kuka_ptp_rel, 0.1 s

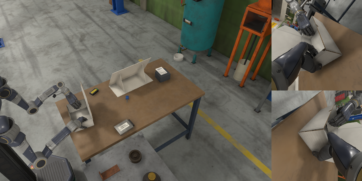R joints 37 19 -53 89 43 -64 -86, 516 -78 820, 51 -4 -86, 3 100 -3, 4, tips 17 33 124, 21 52 125, 5 51 125, -12 50 120, -28 48 108. L joints 16 25 -9 81 47 -90 -98, 521 147 848, 34 -7 -94, 2 100 -7, 34, tips 15 -21 124, 20 -69 125, 4 -71 125, -12 -69 122, -27 -72 109. Torso joints 604. Base. Camera 419 -1184 2186, 34 64 -69, 86 -50 -4

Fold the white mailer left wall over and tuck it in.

R: GRIP(0.0)
L: PTP_REL {A1 0.06, A2 0.06, A3 0.02, A4 -0.27, A5 0.01, A6 0.09, A7 -0.21}
L: GRIP(13.9)
L: SET_thumb({thumb_x 0.2, thumb_y -1.8, thumb_z -0.2})
L: SET_index({index_x 0.0, index_y 1.5, index_z -0.3})
L: SET_middle({middle_x 0.0, middle_y 1.2, middle_z -0.3})
L: SET_ring({ring_x 0.0, ring_y 1.8, ring_z 0.0})
L: SET_little({little_x -0.3, little_y 1.5, little_z 0.0})
